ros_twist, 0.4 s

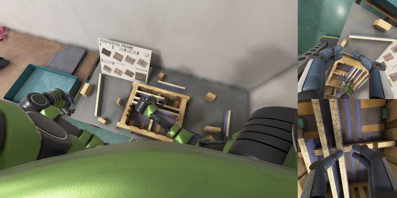R 351 -41 880, -13 -22 -97, -95 31 5, 21, tips 0 -19 145, 12 19 146, -12 19 147. L 303 419 1114, 0 0 -100, 100 3 0, 24, tips 0 21 146, 12 -20 146, -12 -20 146. Base. Head 0 69. Camera 87 0 1778, 36 0 -93, 0 -100 0

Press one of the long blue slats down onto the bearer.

right_twist: {linear: {x: 0.007, y: -0.027, z: 0.108}, angular: {x: 0.02, y: 0.00, z: -0.08}}
right_gripper: {position: 0.033}
right_thumb: {thumb_x: 0.000, thumb_y: -0.018, thumb_z: 0.001}
right_index: {index_x: 0.000, index_y: 0.008, index_z: -0.001}
right_middle: {middle_x: 0.000, middle_y: 0.014, middle_z: -0.002}
left_twist: {linear: {x: 0.001, y: 0.000, z: 0.000}, angular: {x: 0.00, y: 0.00, z: 0.00}}
left_gripper: {position: 0.024}
left_thumb: {thumb_x: 0.000, thumb_y: 0.000, thumb_z: 0.000}
left_index: {index_x: 0.000, index_y: 0.000, index_z: 0.000}
left_middle: {middle_x: 0.000, middle_y: 0.000, middle_z: 0.000}
cmd_vel: {linear: {x: 0.000, y: 0.000}, angular: {z: 0.000}}
head: {pan: 0.00, tilt: 0.00}
